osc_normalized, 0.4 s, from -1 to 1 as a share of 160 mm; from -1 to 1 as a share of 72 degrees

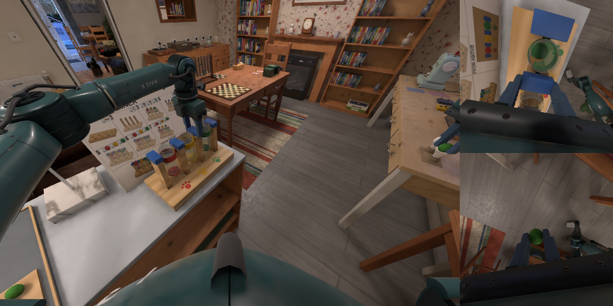R 445 -614 1074, 0 1 -100, -100 -2 0, 23. L 587 131 1031, 1 -1 -100, -61 -79 0, 50. Base. Camera 113 0 1351, 74 0 -67, 0 -100 0

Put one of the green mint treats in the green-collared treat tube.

[0.000, 0.000, 0.000, 0.000, 0.000, 0.000, 1.00, 0.004, 0.000, -0.038, -0.002, 0.003, -0.006, -0.15, 0.000, 0.000, 0.000]
